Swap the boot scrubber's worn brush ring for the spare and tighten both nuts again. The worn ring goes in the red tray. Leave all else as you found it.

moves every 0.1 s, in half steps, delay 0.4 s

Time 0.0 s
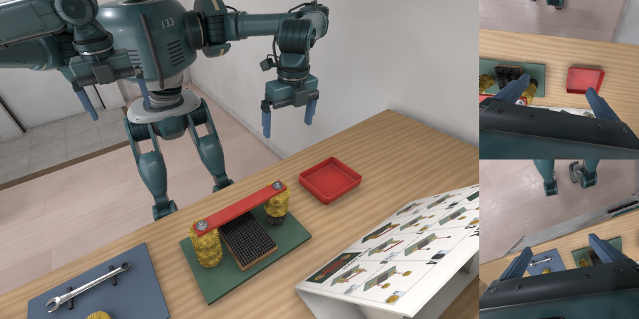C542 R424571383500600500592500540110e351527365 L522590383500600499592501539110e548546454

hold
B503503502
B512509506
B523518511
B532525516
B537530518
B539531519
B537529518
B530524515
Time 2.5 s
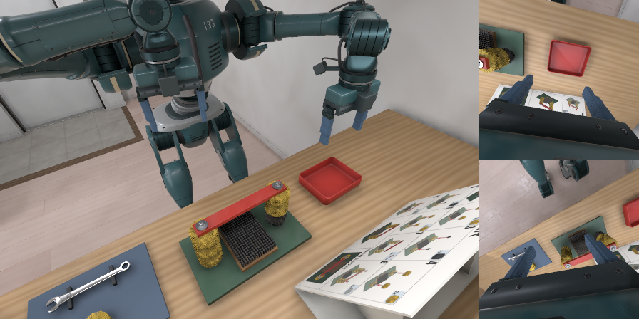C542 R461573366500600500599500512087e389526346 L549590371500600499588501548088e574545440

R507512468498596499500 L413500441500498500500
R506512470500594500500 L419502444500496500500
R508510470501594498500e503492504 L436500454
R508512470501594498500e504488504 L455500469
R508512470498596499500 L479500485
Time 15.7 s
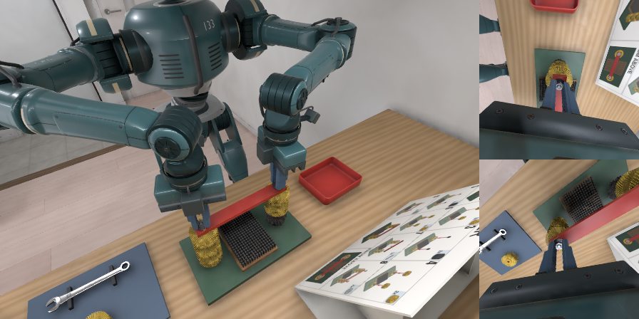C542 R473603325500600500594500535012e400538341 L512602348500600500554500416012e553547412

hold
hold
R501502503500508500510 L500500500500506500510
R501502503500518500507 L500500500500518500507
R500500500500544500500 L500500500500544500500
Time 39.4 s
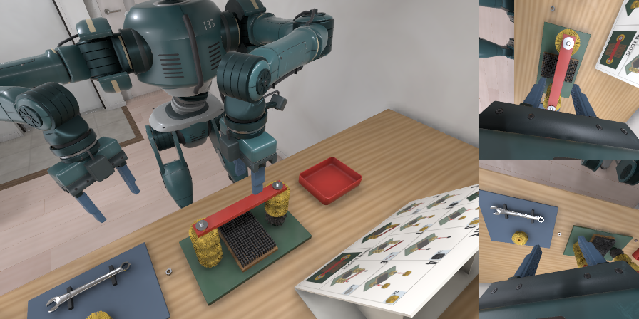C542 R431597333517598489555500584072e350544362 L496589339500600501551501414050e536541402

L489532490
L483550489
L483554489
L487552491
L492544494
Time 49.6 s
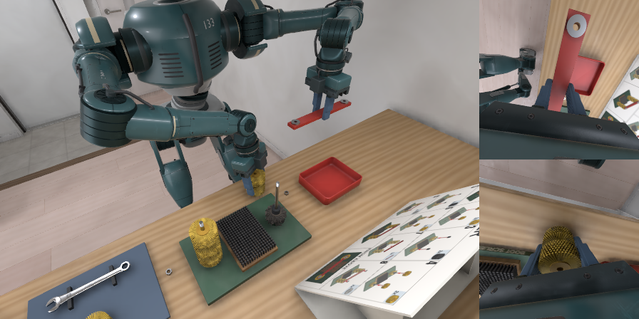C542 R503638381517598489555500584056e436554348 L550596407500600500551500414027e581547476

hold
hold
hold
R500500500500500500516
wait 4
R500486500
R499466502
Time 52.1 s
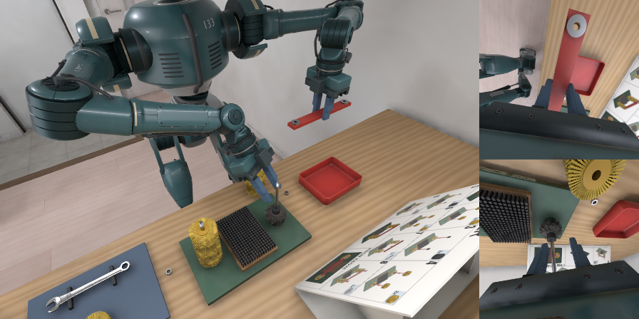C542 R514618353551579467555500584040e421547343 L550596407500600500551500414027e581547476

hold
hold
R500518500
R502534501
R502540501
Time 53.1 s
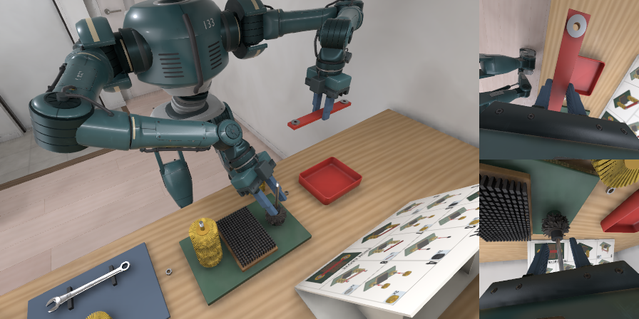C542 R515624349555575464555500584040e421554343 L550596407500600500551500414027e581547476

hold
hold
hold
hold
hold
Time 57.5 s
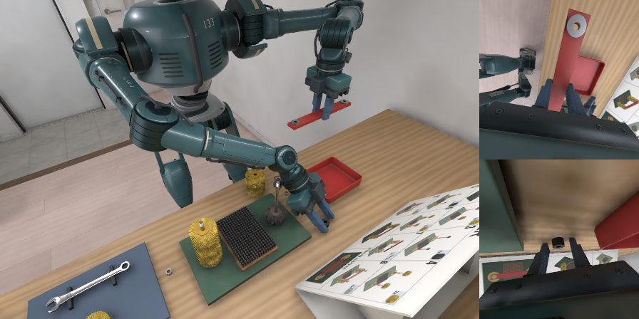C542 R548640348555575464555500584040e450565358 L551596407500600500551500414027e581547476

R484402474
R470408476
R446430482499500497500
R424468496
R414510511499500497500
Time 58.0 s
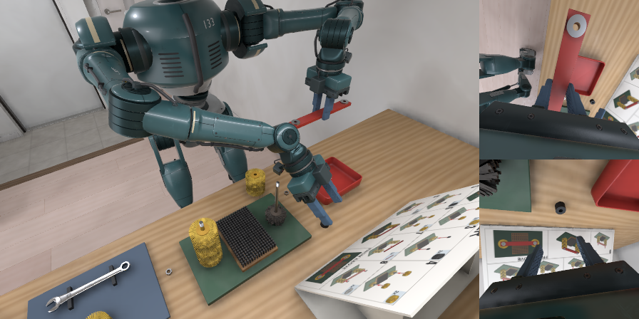C542 R546617342556575464555500584067e444549352 L550596407500600500551500414027e581547476

R417542523
R426562532498500499500
R435568537
R447562534
R462550526
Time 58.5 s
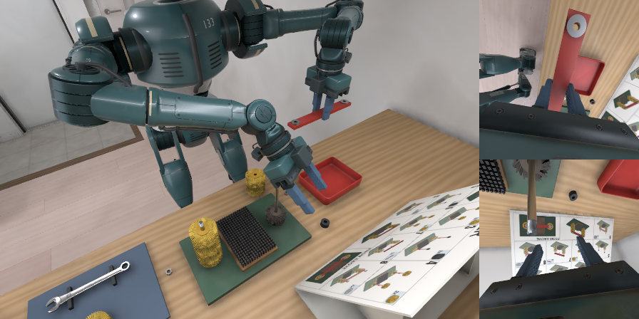C542 R531606340557573463554500584067e430542346 L550596407500600500551500414027e581547476

R477530515
R490514506
hold
hold
hold
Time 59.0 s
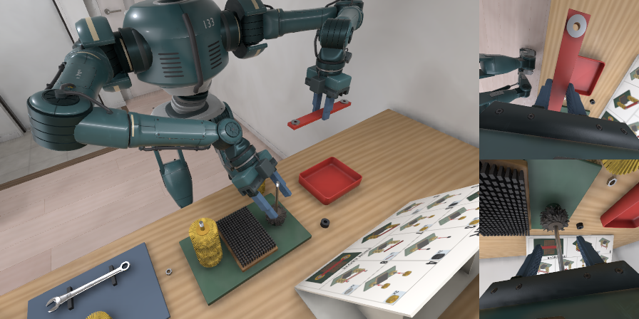C542 R515622349558573463554500584067e420552342 L550596407500600500551500414027e581547476

hold
R499520502
R498540504
R496548503
R498542499
R500526500
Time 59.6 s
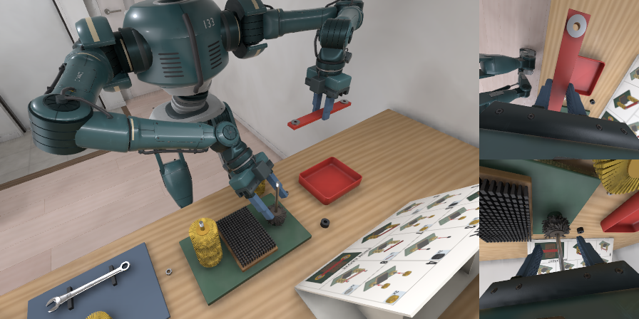C542 R515623349557573463554500584067e420552342 L550596407500600500551500414027e581547476

R500510500
hold
R499500502
R500498500500500500460
R500498500500500500460
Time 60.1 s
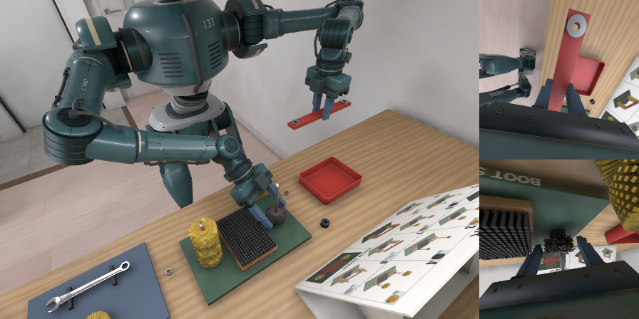C542 R514632350557573462555500584067e421559343 L550596407500600500551500414027e581547476

R500500500500500500460
R500500500500500500460
R500500500500500500490
R500500500500500500490
R500500500500500500490
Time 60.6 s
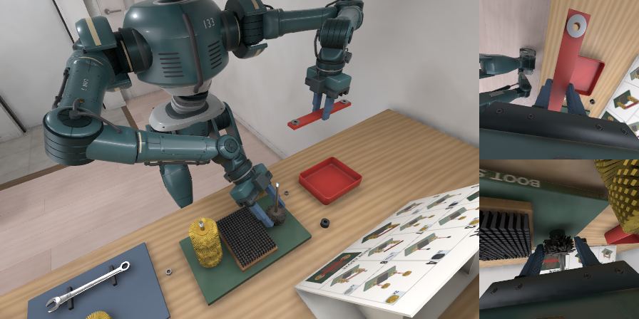C542 R514632350557573463555500584057e420559343 L550596407500600500551500414027e581547476

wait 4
R500478500 L506496505
R500456500 L514494512
R500438500 L523492521
R500434500 L531490527
R500428500 L540486536
R502430501 L548482542
R502430501 L556482546
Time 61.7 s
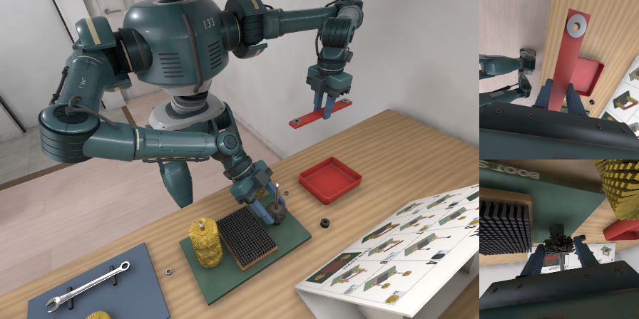C542 R514627350557573463554500584056e419554342 L552596409500600500551500414027e581547479

R500430500 L558482549
R502428501501500498500 L556482548
R506432505 L552482544
R529450519500498500500 L543486535
R555470538500494500500 L535488529500498500500
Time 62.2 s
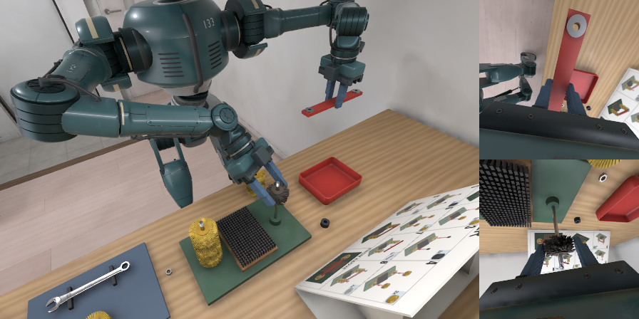C542 R514608350557573463554500584056e417542342 L565592419500600500551500414027e578548494

R573490550500494500500e576494522 L525492521
R583502557498492499500e586500529 L515494514
R585520558498492499500
R580538555501492498500
R575552551501492498500
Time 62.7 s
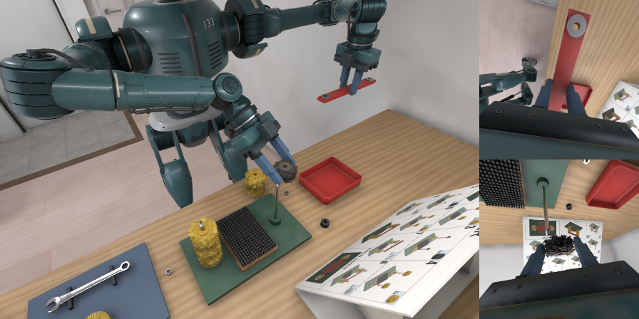C542 R522596355558573464553500585056e426536345 L577588429500600500552500415027e575549503

R572562549498494499500
R566572546498494499500
R563576545500494500500 L502500501
R558576540501494498500
R553574537501494498500
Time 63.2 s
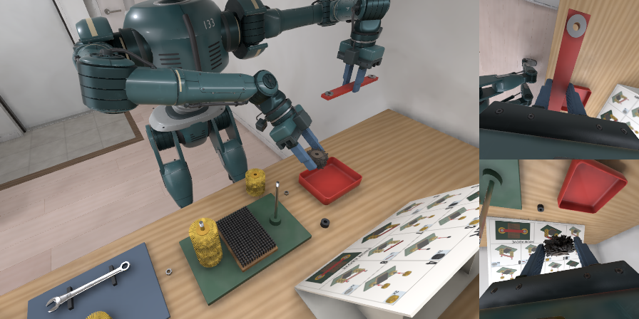C542 R543604369561573468547500588056e447544355 L578588430500600500552500415027e575549504

R542560528
R529542519498496499500
R513522509
hold
hold
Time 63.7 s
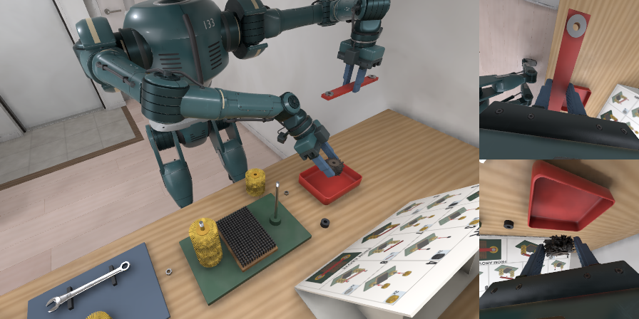C542 R559623380562573471543499590056e461558367 L578588430500600500552500415027e575549504

hold
R500500500
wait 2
R500520500
R500540500
R500550500
R500548500
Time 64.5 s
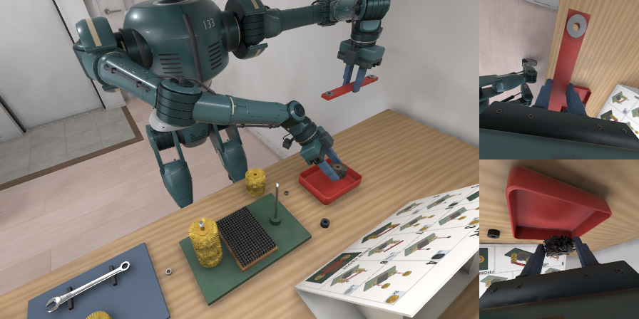C542 R561627382563572471541500591056e463560369 L578588430500600500552500415027e575549504

R499538502
R498524499
R498510499
hold
hold
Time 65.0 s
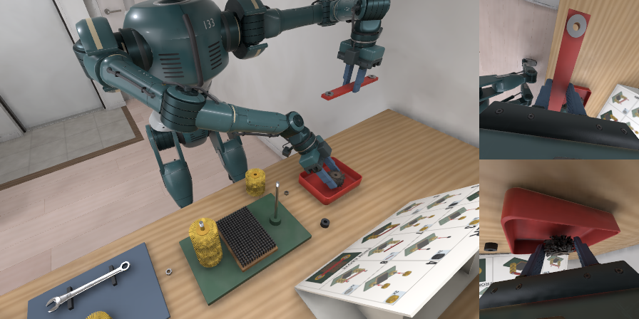C542 R561638382563572471541500591056e463567372 L578588430500600500552500415027e575549504

R500500500500500500500
hold
hold
hold
R500500500500500500511
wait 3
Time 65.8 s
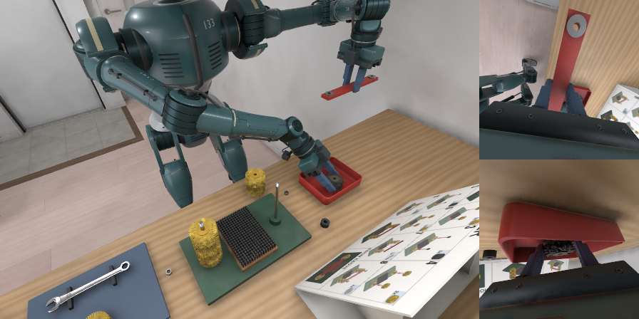C542 R561639382563572471541500591056e463567373 L578588430500600500552500415027e575549504

R500492500
R498470499501500503500
R487450496501502503500
R462438488500506500500
R432446480500508500500
R408464470502512501500
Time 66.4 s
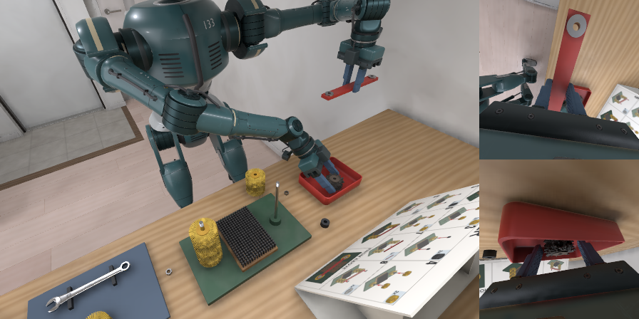C542 R561639382563572471541500591067e463567372 L578588430500600500552500415027e575549504

R394482467501514503500
R387490466501516503500
R384492464501516503500
R386494464503516504500
R386492464503516504500
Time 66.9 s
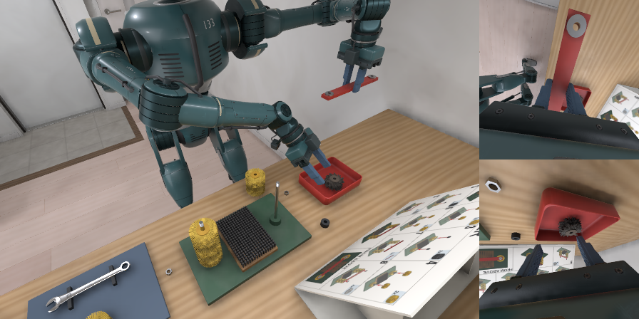C542 R546625378560573468548500588067e451555358 L578588430500600500552500415027e575549504

R384492464501516503500
R384492464501516503500
R385494463501516503500
R389496458502516501500
R388498451502516501500
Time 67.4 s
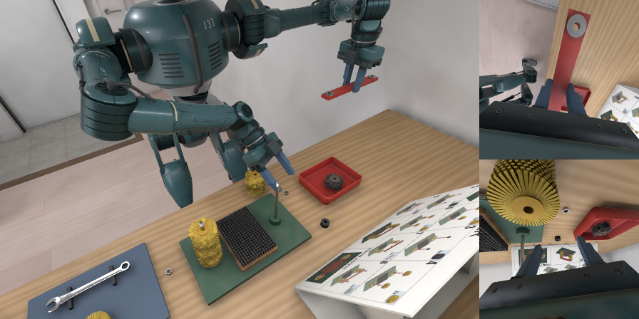C542 R516623369554575461559500581067e431550346 L578588430500600500552500415027e575549504

R391498446501516503500
R396500439503516504500
R403502434503514504500 L500498500
R409506428502514501500
R412508421502516501500e383514529
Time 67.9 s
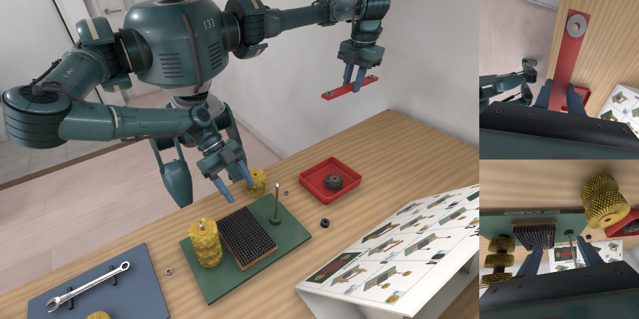C542 R487621357547576455569499572067e404547340 L578588430500600500552500415027e575549504

R417510416502516501500e393522536
R418512412501516503500e403520539
R423512412501514503500e423512538
R424512411502514501500
R424512411502514501500e445508533
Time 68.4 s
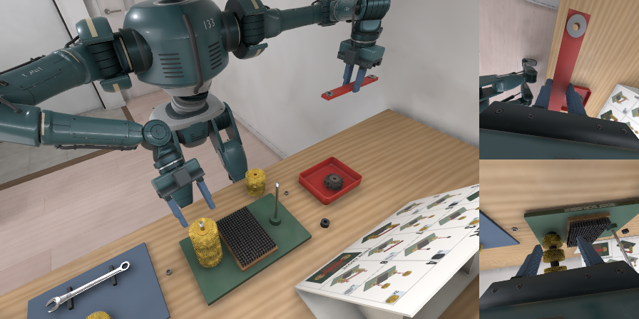C542 R465622341541577451577499563067e379546344 L578588430500600500552500415027e575549504

R422510410502514501500e453510532
R421510412502514501500
R423510412502516501500
R423510412502516501500
R432508421502514501500
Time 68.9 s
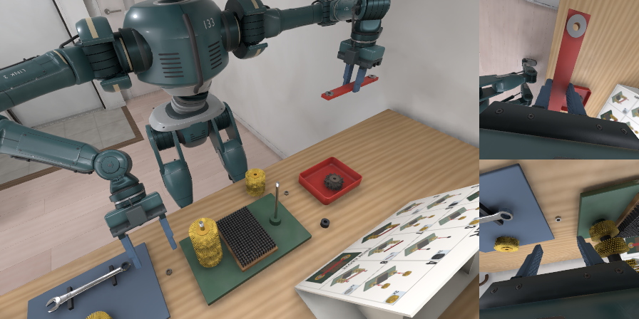C542 R442625315532578447586500551067e356550356 L578588430500600500552500415027e575549504

R448506438500510500500
R465504458500506500500
R482502482
R496500496
hold
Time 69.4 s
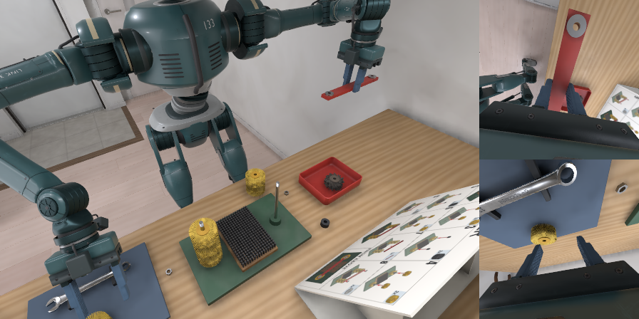C542 R423628293524580445592500540067e352551359 L578588430500600500552500415027e575549504

hold
R500500500
hold
hold
R502522496
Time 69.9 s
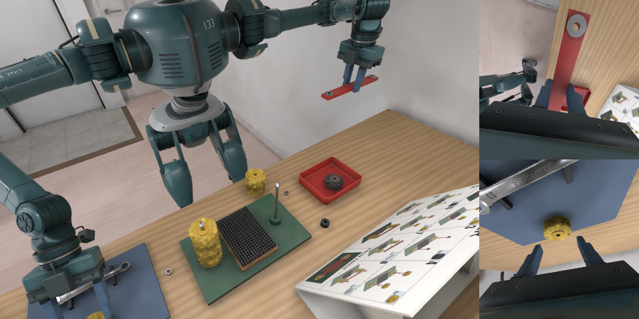C542 R420628289523580444592500538067e352551359 L578588430500600500552500415027e575549504

R504542496
R504550497e522508482
R501544498
R501526498
hold
hold
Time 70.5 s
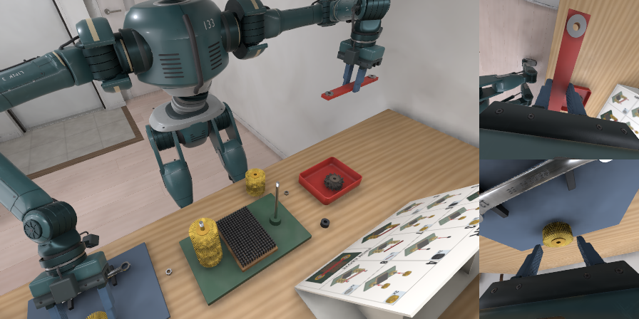C542 R421635289523580445592500538067e355552357 L578588430500600500552500415027e575549504

R497500501499500502460
R497500501499500502460
R500500500500500500460
R500500500501500498460
R500500500500500500490
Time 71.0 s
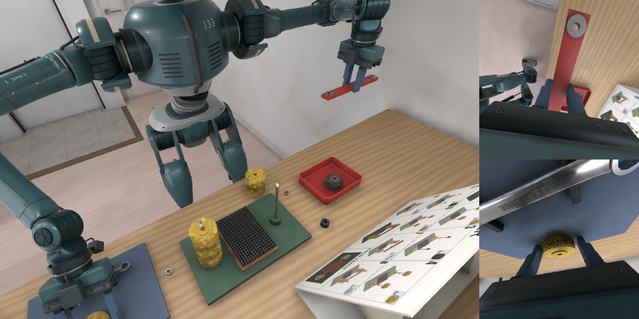C542 R421639289523580444592500539064e357553356 L578588430500600500552500415027e575549504

R500500500500500500490
R502500501500500500490
R500500500
hold
hold
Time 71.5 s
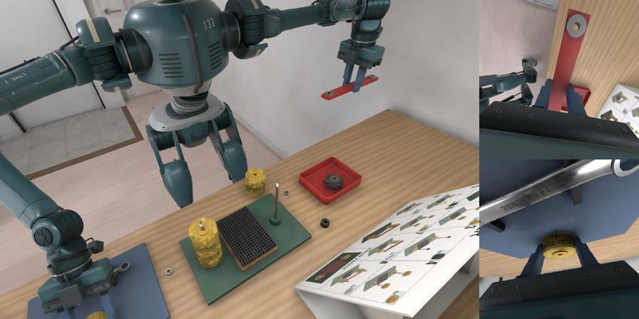C542 R421639289523580444592500539055e357553356 L578588430500600500552500415027e575549504

hold
R511480505500498500500
R524458510500496500500
R549442518500492500500
R570436526500490500500
R583434530500488500500
R585434531500486500500
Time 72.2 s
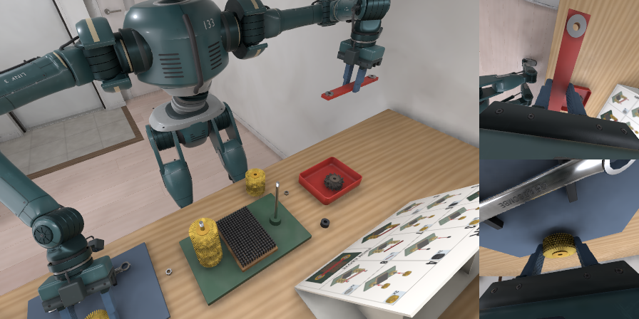C542 R422636289524580444592500539055e356553356 L578588430500600500552500415027e575549504

R584434533500486500500
R582434532500486500500e537468480
R584436533500486500500
R587436537500486500500
R585442540500486500500
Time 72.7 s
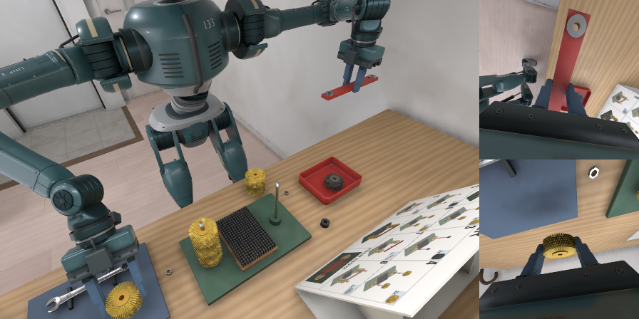C542 R443618297530580447587500550055e361547352 L578588430500600500552500415027e575549504

R587446545500484500500
R587456550500484500500
R589460555501484498500e562472484
R588468562501484498500e565472486
R586476565500484500500
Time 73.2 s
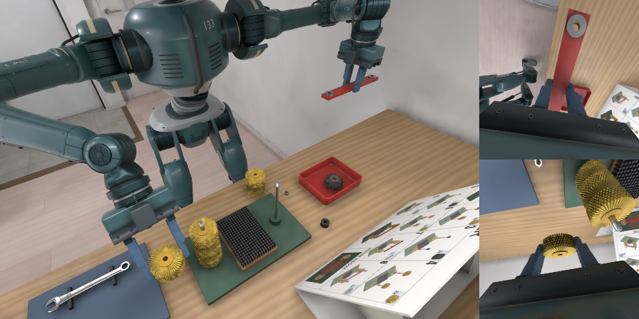C542 R466602308536580452579501561055e374539347 L578588430500600500552500415027e575549504

R583486571500482500500
R582492574500482500500
R582496577500482500500
R581498576500484500500
R578500577500484500500e581492504
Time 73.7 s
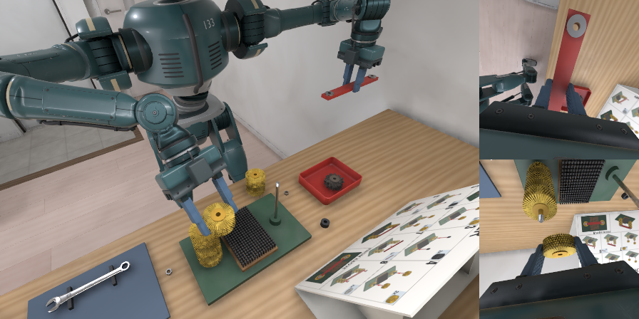C542 R486594322542580457571500571055e387534344 L578588430500600500552500415027e575549504

R573502572501484498500e576490509
R560500559501486498500e561498508
R540500540500492500500e544502506
R519500521500496500500e522500504
hold
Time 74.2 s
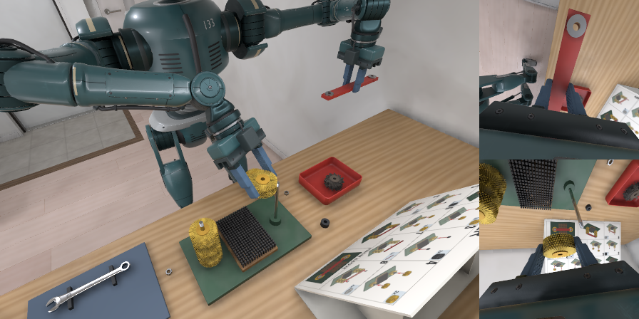C542 R509594344549580465558500581055e412531343 L578588430500600500552500415027e575549504

R500498500
hold
hold
R500500500
hold
hold
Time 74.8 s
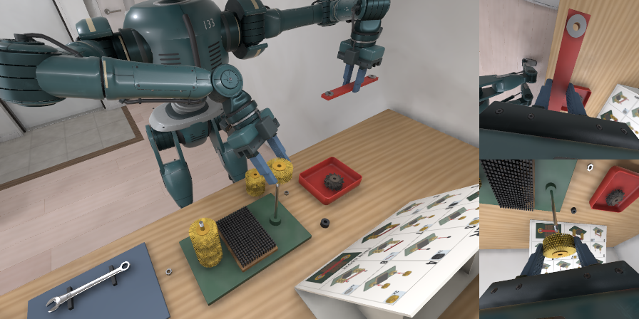C542 R515594349551580467555500584055e417531344 L578588430500600500552500415027e575549504

R500502500
R500506500
R500510500
R499512502
R499510502
R500510500
R500510500
R498512499
R497512501
